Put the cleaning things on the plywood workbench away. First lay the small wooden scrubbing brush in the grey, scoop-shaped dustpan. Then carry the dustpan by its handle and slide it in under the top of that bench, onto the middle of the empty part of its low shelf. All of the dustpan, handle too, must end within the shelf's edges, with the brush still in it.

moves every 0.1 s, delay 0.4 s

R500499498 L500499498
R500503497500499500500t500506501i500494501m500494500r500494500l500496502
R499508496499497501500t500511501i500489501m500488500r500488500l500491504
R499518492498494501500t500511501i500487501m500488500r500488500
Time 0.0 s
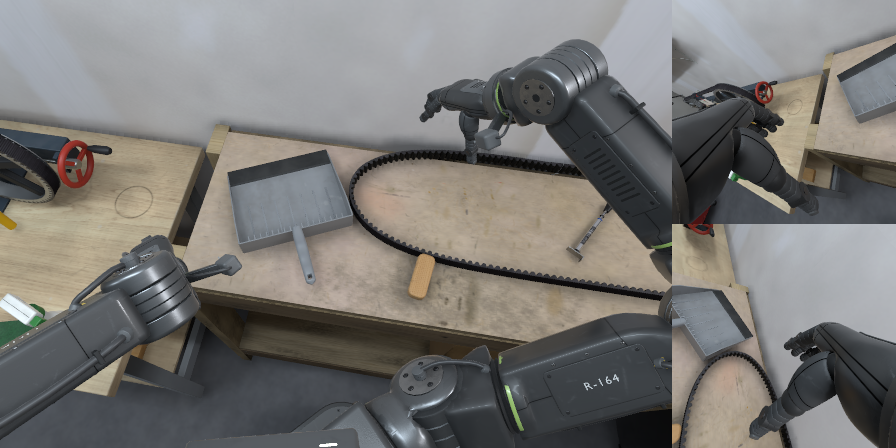C562 R541628356500600500442500582081t513490603i518589604m503590605r489590602l476588586e595605279 L444643308500600500558500418081t513510603i518411604m503410605r489410602l476412586e411580231

R498529489497490501500t500504500i500498500m500501500r500495500
R498540484496486501500t500513500i500495500m500498500r500495500l501496502
R499549480495484501500t500502500i500499500m500496500r500498500
R499554476495482501500t500502500i500497500m500495500r500497500e512523491
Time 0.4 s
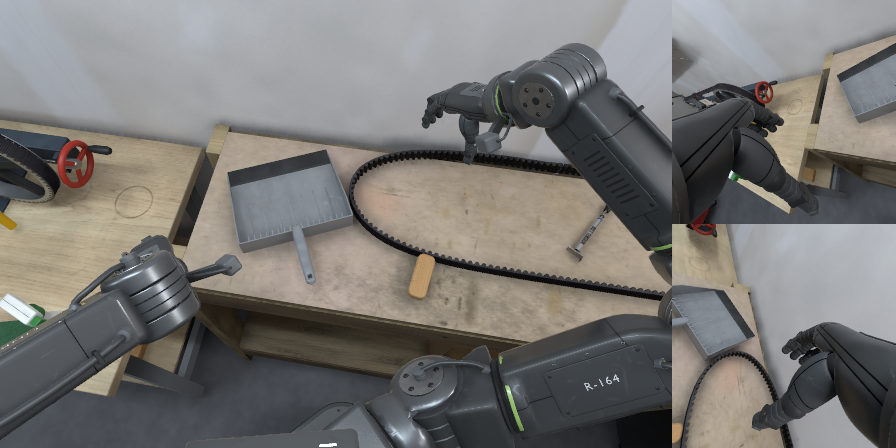C562 R541631356499600499440500580066t513500605i518578606m503579605r490579602l476580589e596607279 L444643307500600500558500418081t513510603i518411604m503410605r489410602l476412586e411580231

R499556473496482501500t500501500i500500499m500499500e510520488
R500556470498482501500t501517499i500492500m500497500e509517484
R501556468499483500500t500499500i500499500m500498500
R502556468499484500500m500498500
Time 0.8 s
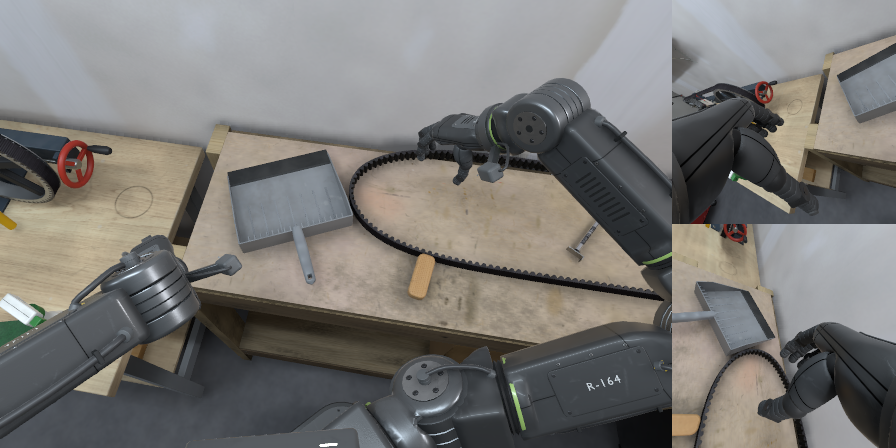C562 R541646350498600494427503568058t513505605i518575606m503576605r490575602l477577591e600615277 L444643308500600500558500418081t513510603i518411604m503410605r489410602l476412586e411580231

R502556468500485500500
R502557470500486500500
R502557472500487500500
R501554477500489500500
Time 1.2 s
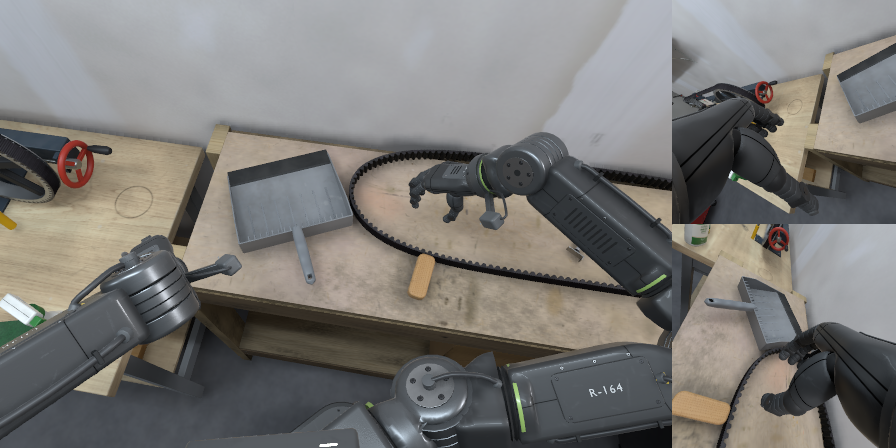C562 R541663342499600492416504554049t513511605i518571606m503574605r490574602l477576591e602620273 L444643307500600500558500418081t513510603i518411604m503410605r489410602l476412586e411580231

R501549483500492500500
R501540489500495500500
R500530493
R500518495
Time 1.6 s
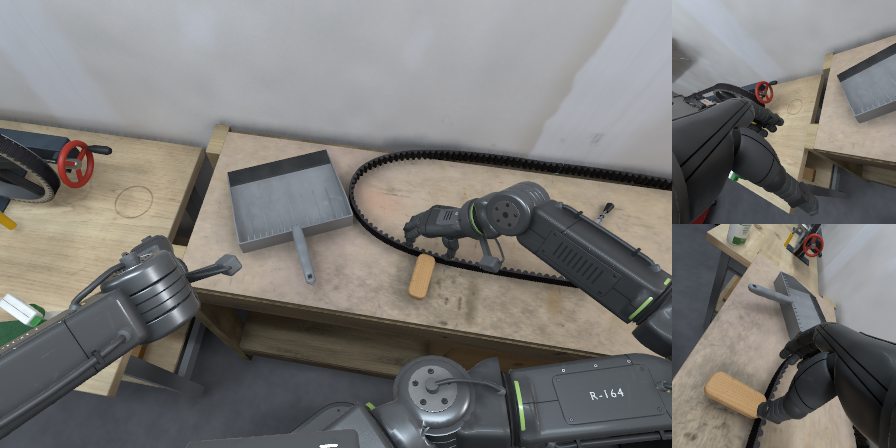C562 R542685331500600492408503539056t513505605i518573605m503574605r490574602l477576591e604625268 L444643307500600500558500418081t513510603i518411604m503410605r489410602l476412586e411580231

R500509497
hold
hold
hold
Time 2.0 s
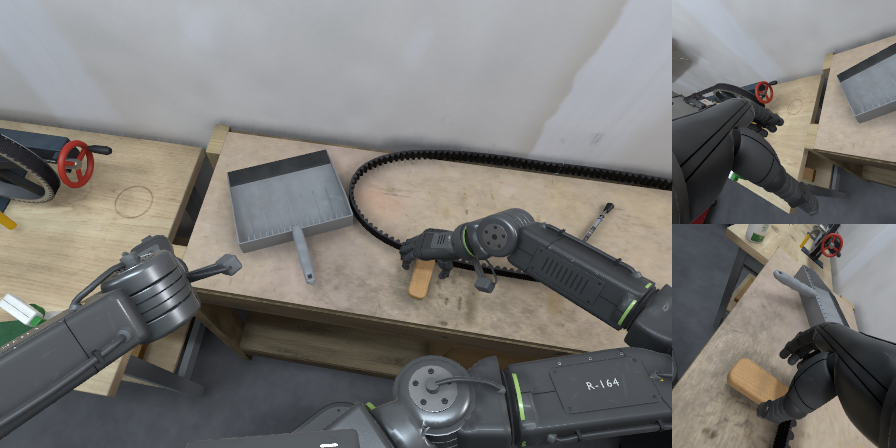C562 R542696329500600492406503535056t513505605i518573605m503574605r490574602l477576591e604626270 L444643308500600500558500418081t513510603i518411604m503410605r489410602l476412586e411580231

hold
hold
R499498498
hold
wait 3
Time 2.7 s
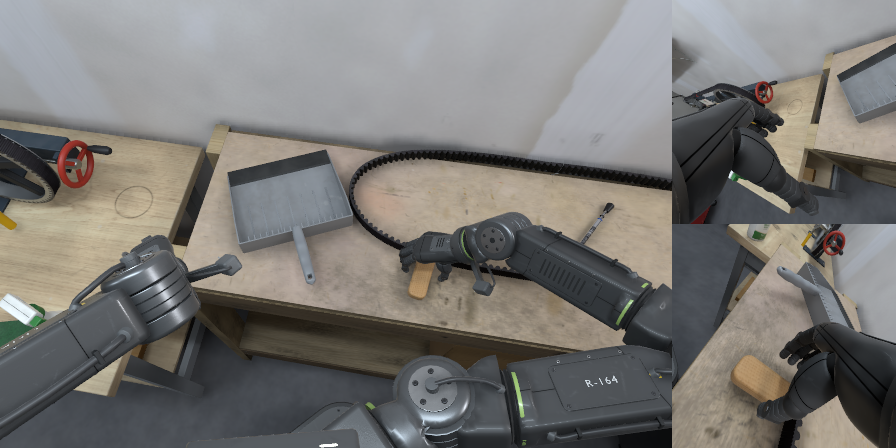C562 R542697329500600492406503535056t513505605i518573605m503574605r490574602l477576591e604626270 L444643307500600500558500418081t513510603i518411604m503410605r489410602l476412586e411580231

R500502499
R500504499
R500506499
R500507499
R499507499
R499506498
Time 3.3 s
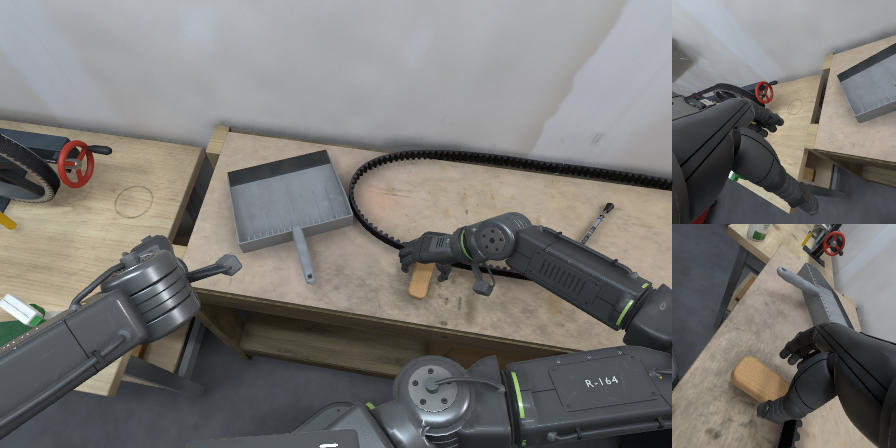C562 R542697329500600492406503535056t513505605i518573605m503574605r490574602l477576591e604626270 L444643307500600500558500418081t513510603i518411604m503410605r489410602l476412586e411580231

R500506498
R500506498501501500500
R500507499
R500507499
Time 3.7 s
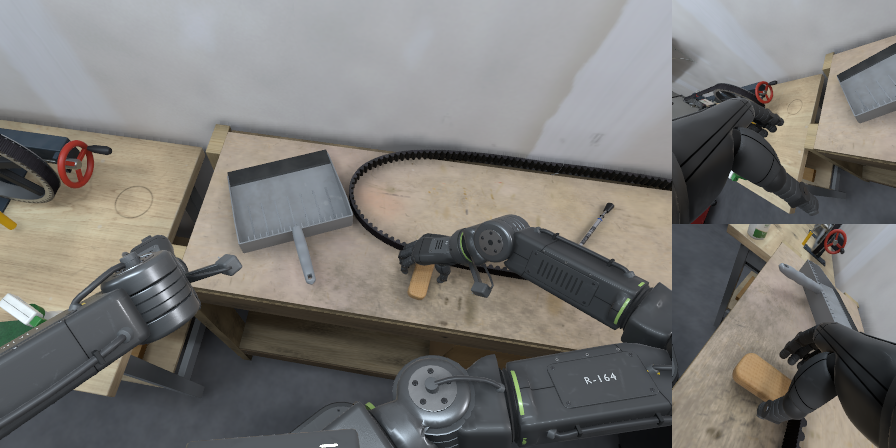C562 R542700329500600492406503535056t513505605i518573605m503574605r490574602l477576591e604627272 L444643307500600500558500418081t513510603i518411604m503410605r489410602l476412586e411580231

R500507499
R500506499
R500506499
hold
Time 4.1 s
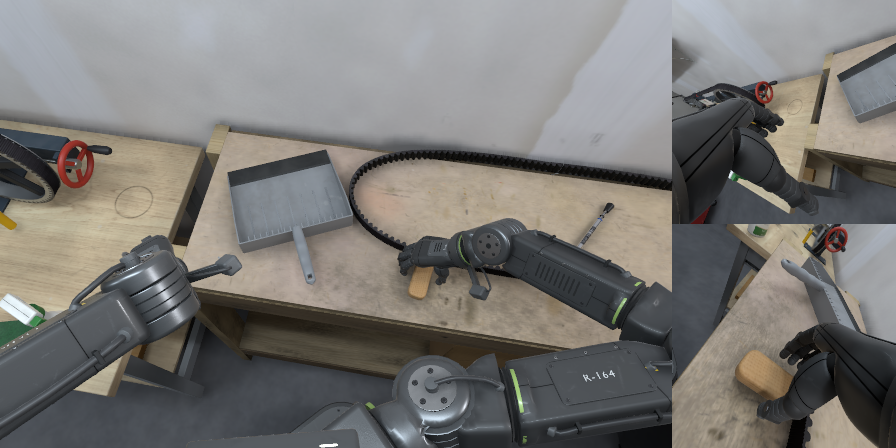C562 R542702329500600492407503536056t513505605i518573605m503574605r490574602l477576591e604627272 L444643307500600500558500418081t513510603i518411604m503410605r489410602l476412586e411580231

hold
hold
hold
R499500498t500504500i500496500m500495500r500495500l500494500
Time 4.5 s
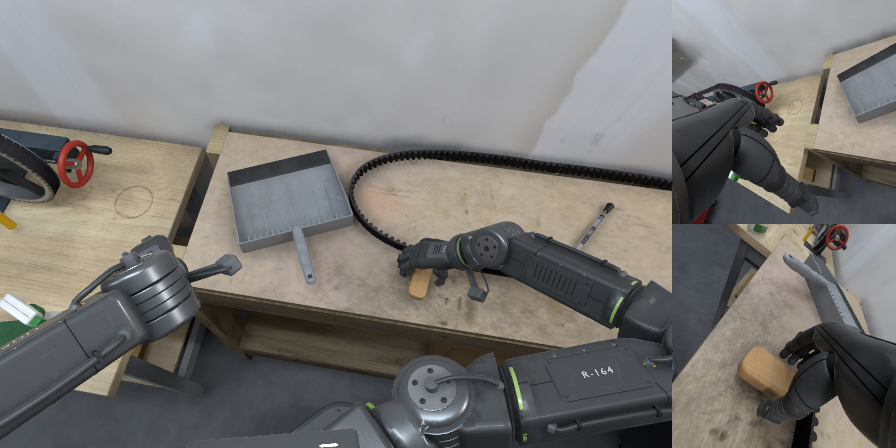C562 R542705329500600492407503536056t513505605i518573605m503574605r490574602l477576591e604628273 L444643307500600500558500418081t513510603i518411604m503410605r489410602l476412586e411580231

Rt500509500i500490500m500489500r500490500l500489500
Rt500511500i500488500m500488500r500488500l499488500
R500499499t500510500i500488500m500488500r500488500l499489500
Rt500510500i500494500m500494500r500495500l500495500
Rt500500499i500499500m500499500r500494500l500495500
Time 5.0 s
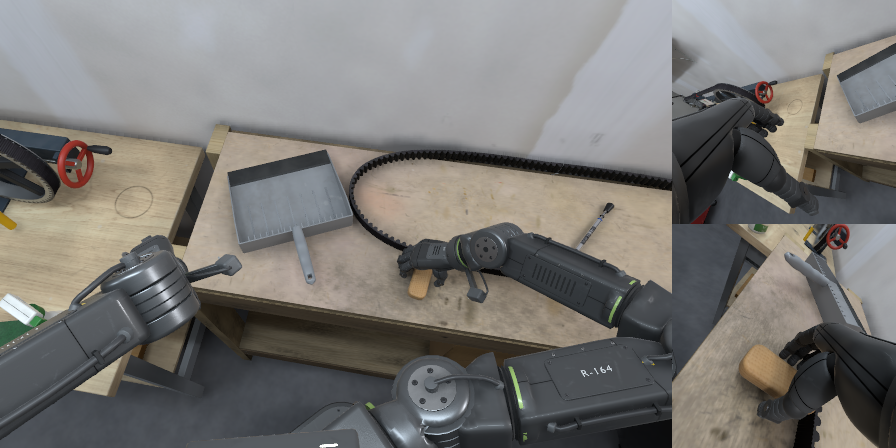C562 R542705329500600492407503536051t513507605i518571605m503571605r490571602l477571592e604628273 L444643307500600500558500418081t513510603i518411604m503410605r489410602l476412586e411580231

Rt500508498i500496499m500499499r500499500
Rt501516496i500492498m500496498r500498499
Rt501522494i500489497m500495498r500497499
Rt501521495l501498500
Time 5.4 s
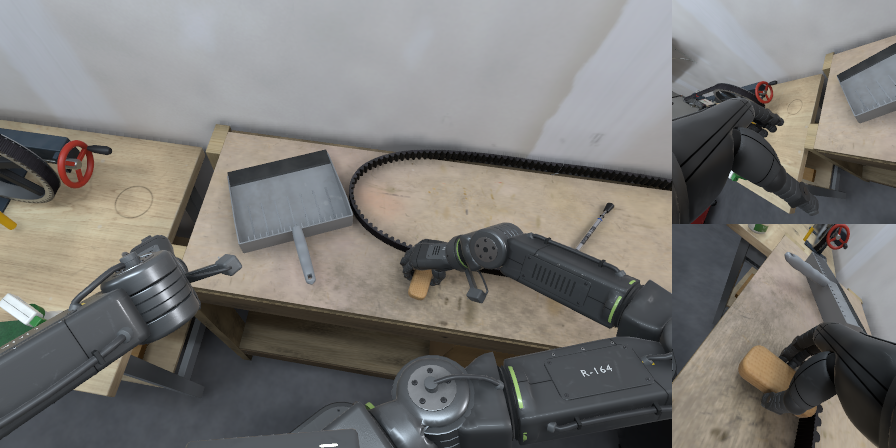C562 R542705329500600492407503536033t513514605i518560606m503560606r489560603l477559592e604628274 L444643307500600500558500418081t513510603i518411604m503410605r489410602l476412586e411580231

Rt500522495i499488497m500493498r500498499
Rr501497499
hold
Rr500498500
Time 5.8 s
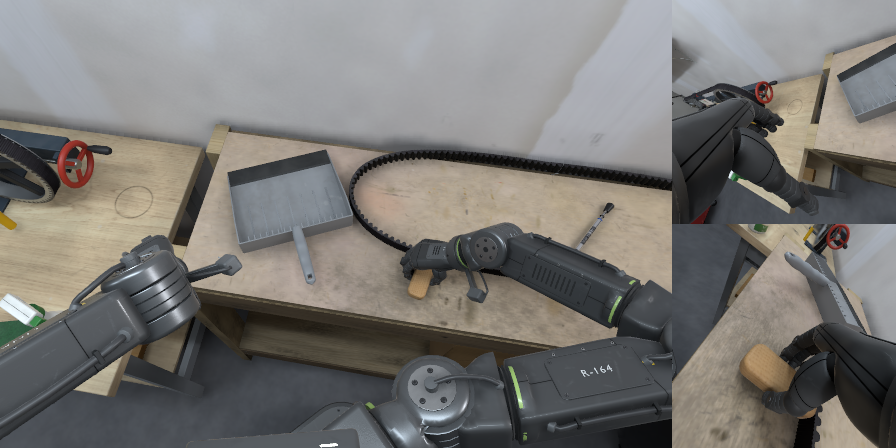C562 R542705329500600492407503536031t514516604i518560605m503560605r489559602l476558592e604628274 L444643307500600500558500418081t513510603i518411604m503410605r489410602l476412586e411580231

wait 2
R499493499
R498485500t499522494r501497499
R494473503
R487464507
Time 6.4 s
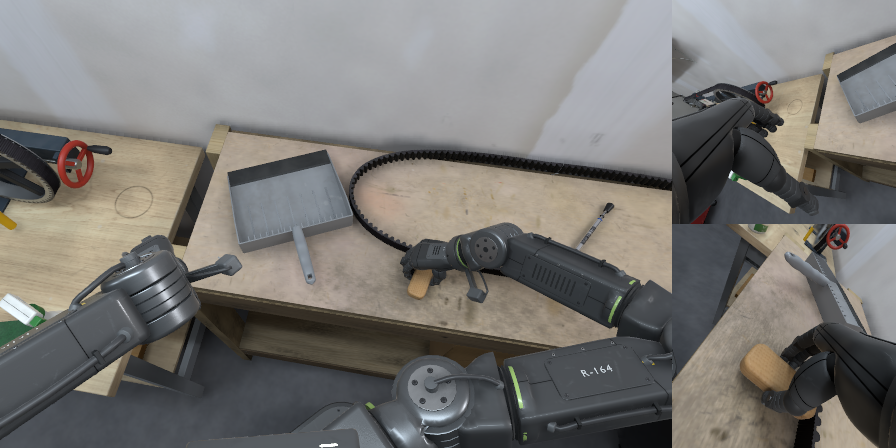C562 R542705329500600492407503536031t514516605i517560605m503559605r489559602l477557592e604628274 L444643307500600500558500418081t513510603i518411604m503410605r489410602l476412586e411580231

R475461515
R463464522t498521494r500498500
R453474529
R447483534
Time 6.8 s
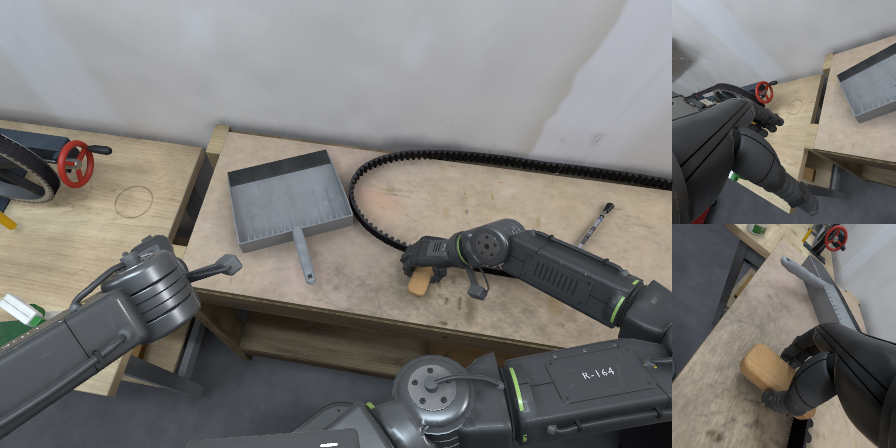C562 R541700330500600493407503536031t514516604i517560605m503559605r490558602l477557592e604626273 L444643307500600500558500418081t513510603i518411604m503410605r489410602l476412586e411580231

R444491535
R442495535500502501500
R441496534501503501500
R441496534501504501500
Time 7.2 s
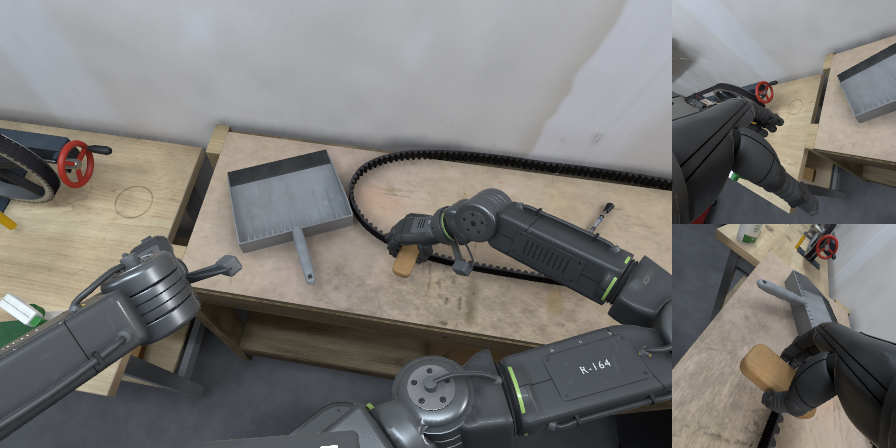C562 R531690336501600492407504536031t513516604i517560605m503559605r490559602l477557592e603627282 L444643307500600500558500418081t513510603i518411604m503410605r489410602l476412586e411580231

R440495533501505500500
R440494532501507500500
R439493530501509500500
R439493528502511500500t498522495m501494499r500497499l499498500e445526541
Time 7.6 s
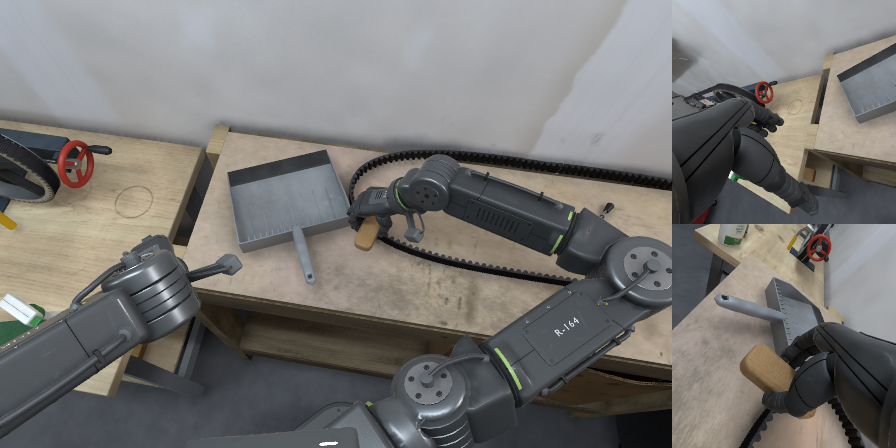C562 R510687350501600491407504537031t513516604i517560605m503559605r490559602l477557592e592639308 L444643308500600500558500418081t513510603i518411604m503410605r489410602l476412586e411580231

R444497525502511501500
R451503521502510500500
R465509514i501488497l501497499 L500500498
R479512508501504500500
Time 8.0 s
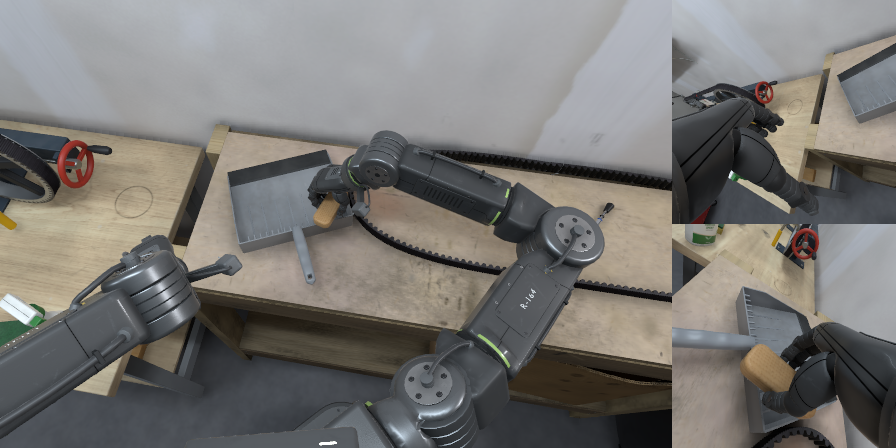C562 R491686362500600491410504544031t513516604i517560605m503559605r490559602l477557592e576652325 L444643308500600500558500418081t513510603i518411604m503410605r489410602l476412586e411580231

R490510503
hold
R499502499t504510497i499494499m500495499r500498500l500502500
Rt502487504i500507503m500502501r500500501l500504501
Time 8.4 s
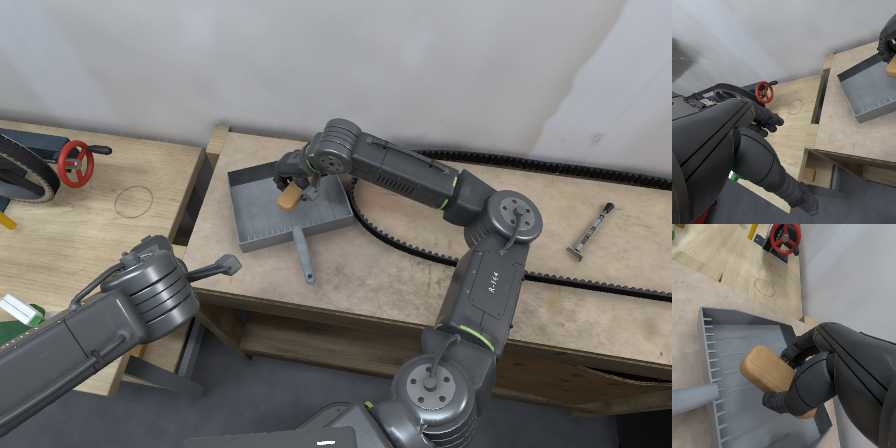C562 R476687369499600491415504553031t512515605i518559605m504559606r489558602l476556592e563656332 L444643308500600500558500418081t513510603i518411604m503410605r489410602l476412586e411579231

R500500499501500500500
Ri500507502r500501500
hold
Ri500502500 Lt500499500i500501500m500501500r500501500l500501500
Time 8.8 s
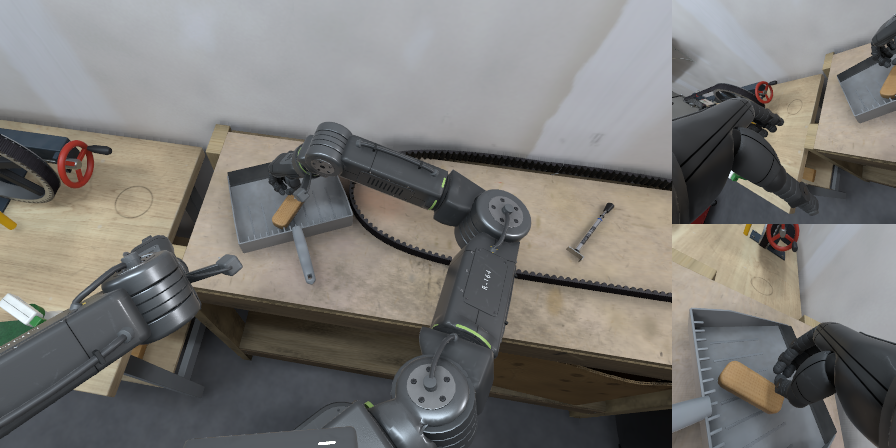C562 R474689370499600492416504554000t512538600i518547602m504553604r490556602l477554591e563656332 L444643307500600500558500418081t513510603i518411604m503410605r489410602l476412586e411579231

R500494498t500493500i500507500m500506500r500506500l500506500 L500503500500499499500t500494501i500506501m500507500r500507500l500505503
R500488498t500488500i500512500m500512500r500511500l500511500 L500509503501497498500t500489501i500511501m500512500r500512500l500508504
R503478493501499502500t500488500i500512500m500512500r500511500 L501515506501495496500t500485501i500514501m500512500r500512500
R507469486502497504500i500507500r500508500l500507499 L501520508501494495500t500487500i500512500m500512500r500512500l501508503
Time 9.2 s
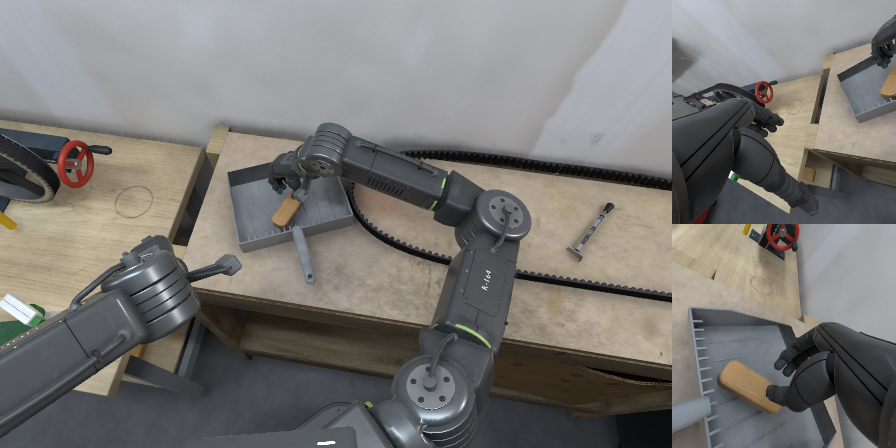C562 R474689370499600492416503554020t513523604i518555606m504555605r490556602l477558592e563657332 L444644308500600500558500418081t513510603i518411604m503411605r489410602l476412586e411579231

R514460476503494507500 L502522509501494494500t500489500i500511500m500512500r500512500l501508502
R519454467504491510500 L502523510502493494500t500494500i500502500m500502500r500506500l500508501
R523452460505489512500l500501500 L503523510502493494500t500499500i500500499m500501500l500506501
R525451457505488513500 L503522510502493495500t500499500i500501500m500501500r500503500l500505500
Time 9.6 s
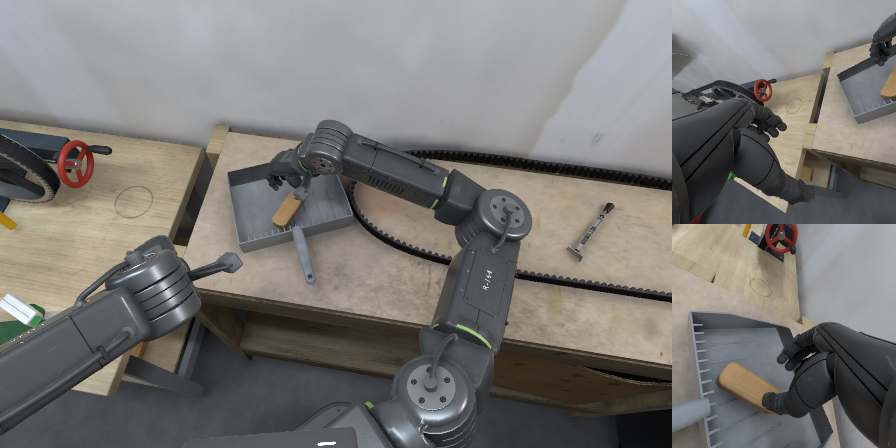C562 R475685369498600493416502554043t513512604i518568606m504567605r489567602l477568592e564655332 L444647309503600500561499421060t513497605i518425606m503423605r490423602l476420590e411581234

R526451456505489513500 L502522510502493494500t501484498i500510499m500506499l500503500e505508517
R526451456504489514500 L502522510502493494500t500498500i500503500m500503500r500502500e501511517
R526451456503491513500 L502522509502493494500m500502500e495516519
R526451457502492512500 L503522509502492495500t499506500i500498500e494518520
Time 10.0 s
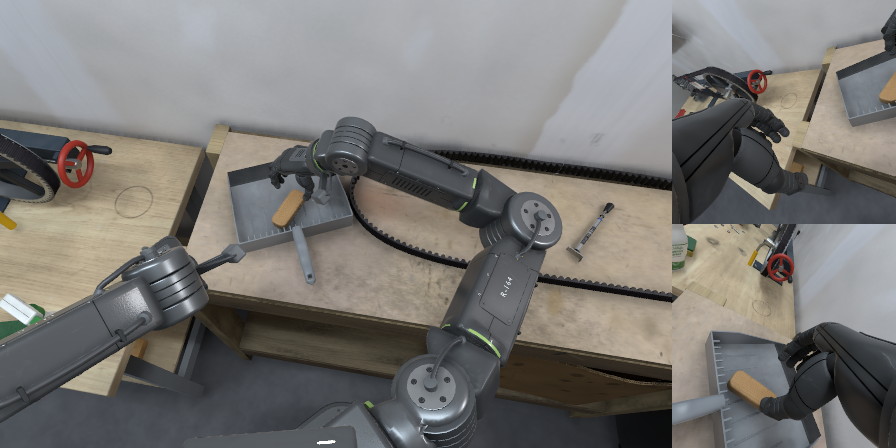C562 R481670359487599498411489545047t513510604i518569606m504569605r489570602l477571591e577648325 L445655313510600502567495426047t513490605i518430605m503429605r490431602l477430592e411584240

R527451458501495511500 L503521509502492495500e497516519
R527451458501497510500 L503521510502492494500e500514518
R528450458500500509500 L504520509502493494500
R528450458500502507500e520494461 L504520509502493495500e500515517
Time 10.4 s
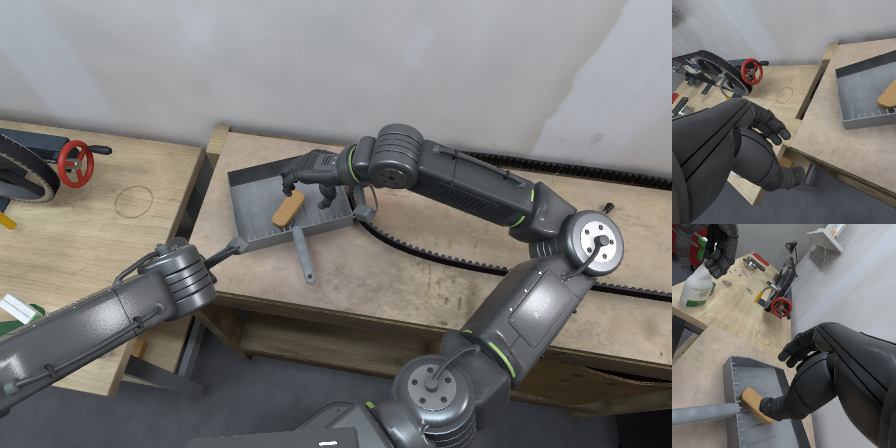C562 R488656346474597501410475535047t513509604i518569606m504569605r489570602l477572592e587642315 L446661317515599504571492430038t513485604i518435605m503433605r490434602l477432592e411586244

R529451459499505506500 L504519509502493495500e495520517
R529451460499507504500 L504519510502492495500e495522517
R528451459500510503500 L505519509501492494500e498519516
R528451458500511503500 L505518509501492494500
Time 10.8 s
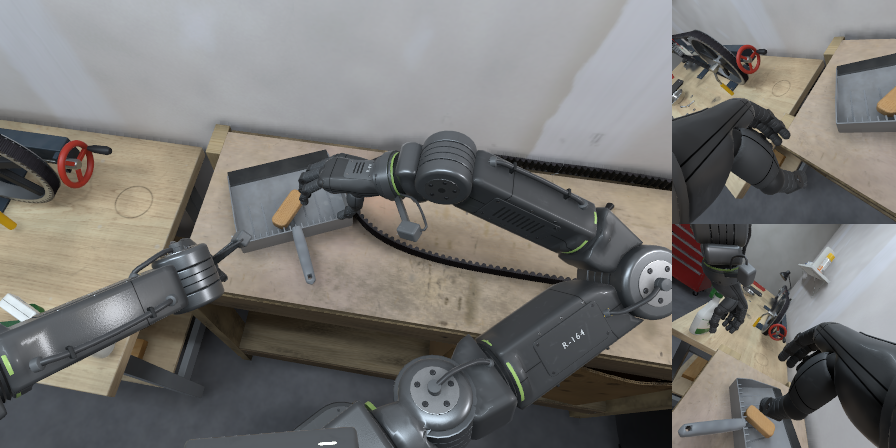C562 R497638331462592503412463531047t513509604i518569606m504569605r489570602l477571592e599634296 L448669321522597508577488437040t512487604i518435605m503434605r490434602l477432592e411592251

R525453454502512503500 L505516508501493495500
R523455450504512504500 L505515507502494496500
R517459445508512505500e506489469 L503510504502496497500
R512462440510511506500 L501506501501497498500
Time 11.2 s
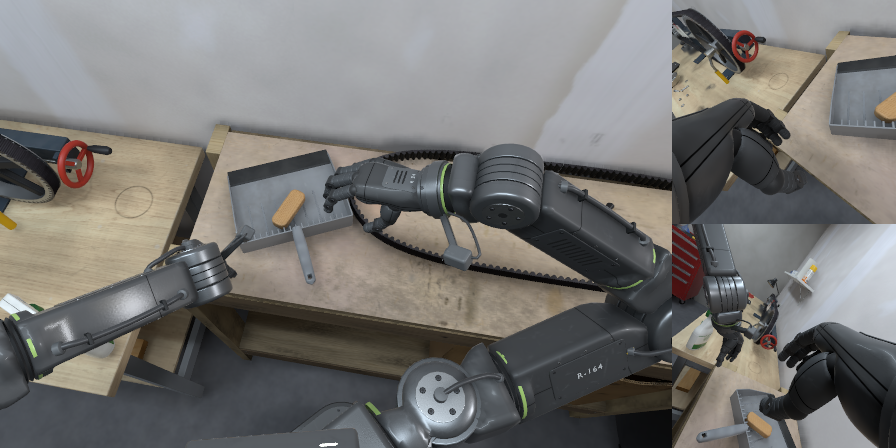C562 R506622318458590507417459538047t513509604i518569606m504569605r489570602l477571592e603634287 L450676325527596511581484444040t512487604i518435605m503434605r490434602l477432592e410599256

R507469440512509506500 L500501499
R502475443513506506500
R499483453512504505500 L500499499
R498488464510502504500
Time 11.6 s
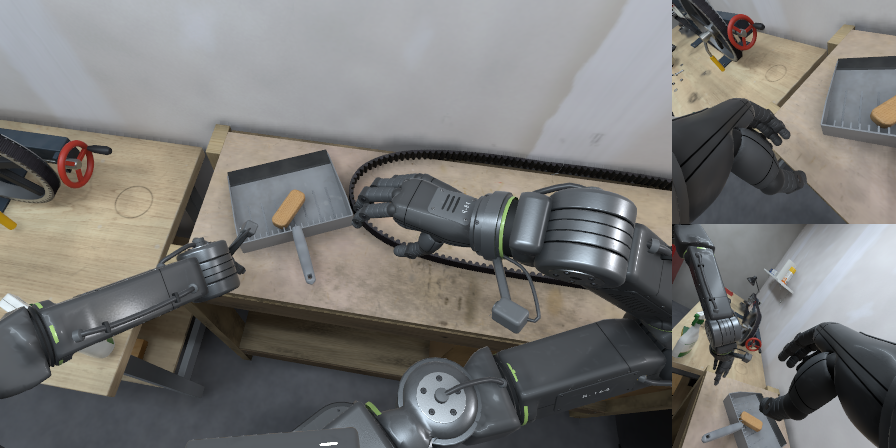C562 R513607303456588519426452547047t513509604i518569606m504569605r489570602l477571592e604631277 L452680327530594514584480449040t512487604i518435605m503434605r490434602l477432592e411602259

R498493477
hold
hold
hold
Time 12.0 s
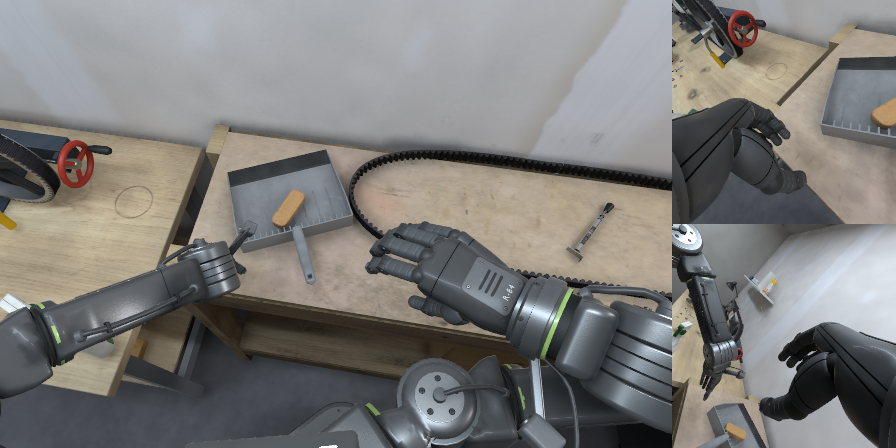C562 R514599286453581535433441545047t513509604i518569606m504569605r489570602l477571592e605628265 L452681327531594515584480450040t512487604i518435605m503434605r490434602l477432592e411602259

hold
hold
hold
R500499497 L499499497
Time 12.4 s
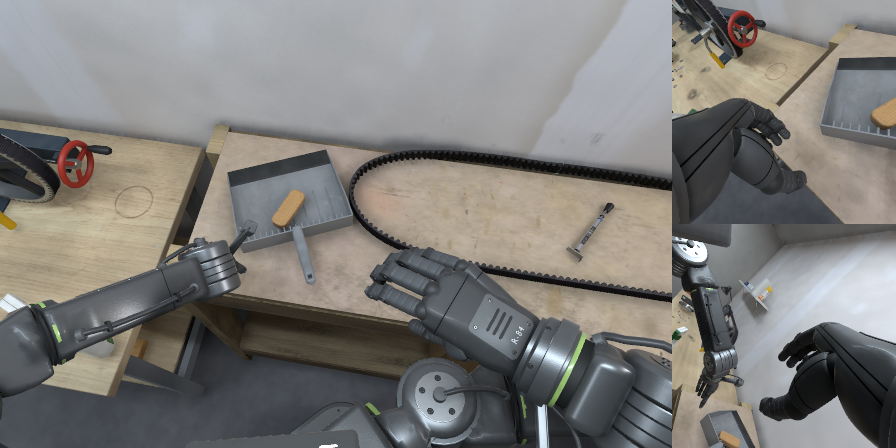C562 R514598282452579538434439543047t513509604i518569606m504569605r489570602l477571592e605628264 L452681327531594514584480450040t512487604i518435605m503434605r490434602l477432592e411602259

hold
hold
L500499498
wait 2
L502502501500498499500
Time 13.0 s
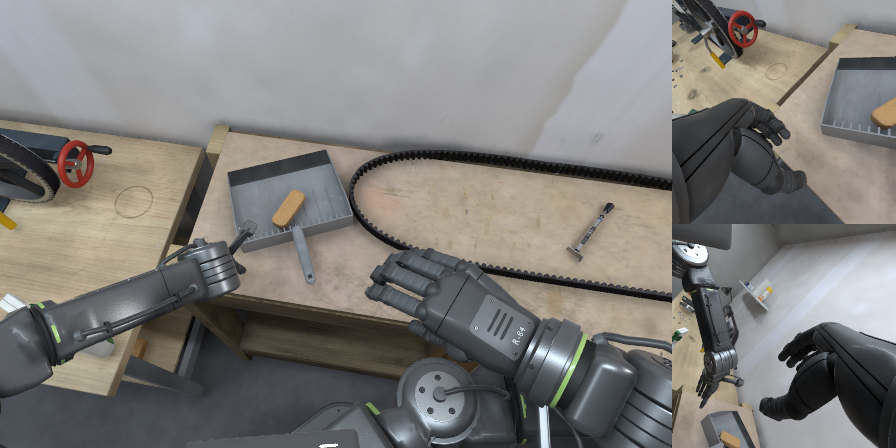C562 R514598282452579538434439543047t513509604i518569606m504569605r489570602l477571592e605628264 L451681327531594515584480450040t512487604i518435605m503434605r490434602l477432592e411602259

L504506504500496497500
L508513508500493495500e502516512
L512517512500489492500e500527517
L517519514499486490500e500534520
R499500498 L520517514498483488500e502537521
L524511512497482487500e503536519
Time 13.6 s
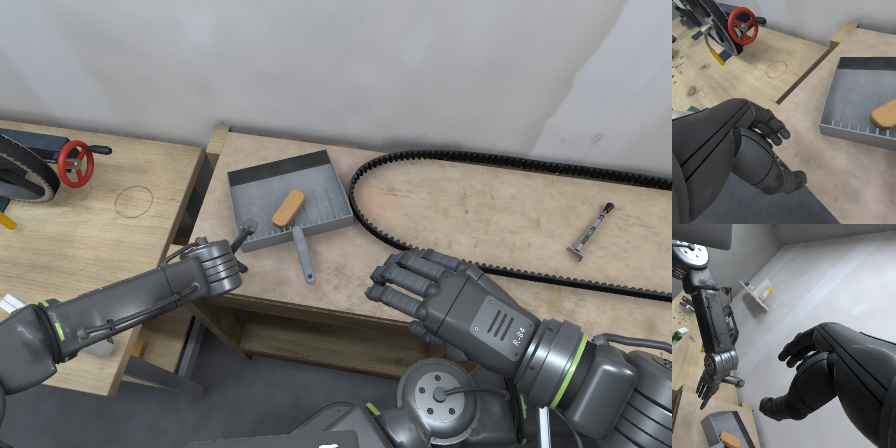C562 R514598282452579538434439543047t513509604i518569606m504569605r489570602l477571592e605628264 L452682328532593515585478453040t512487604i518435605m503434605r490434602l477432592e411603260

L526504510496482486500e504534516
L528498507495482486500e506531514
L528496505494483485500e507530513
L528496505494483485500
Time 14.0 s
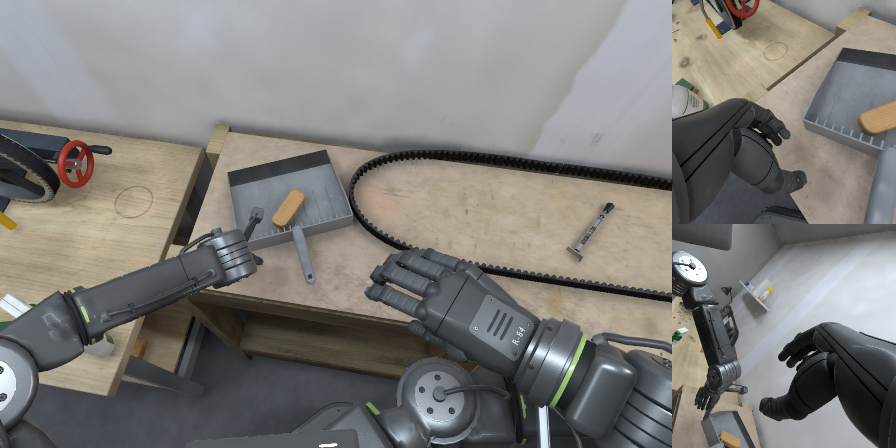C562 R514598282452579538434439543047t513509604i518569606m504569605r489570602l477571592e605628263 L459688333541589520589466470040t512487604i518435605m503434605r490434602l477432592e412615268

L528499504495483485500
L527505504496484486500
L525511503497486487500
L519516503498490490500
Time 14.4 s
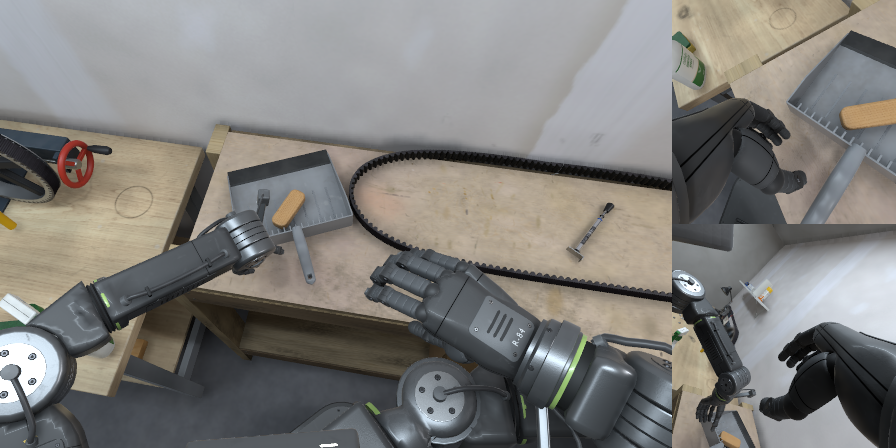C562 R514598282452579538434439543047t513509604i518569606m504569605r489570602l477571592e605628263 L469687336551583523586450491040t512487604i518435605m503434605r490434602l477432592e414625272

L513516502499494494500
L507512500500497497500
hold
hold
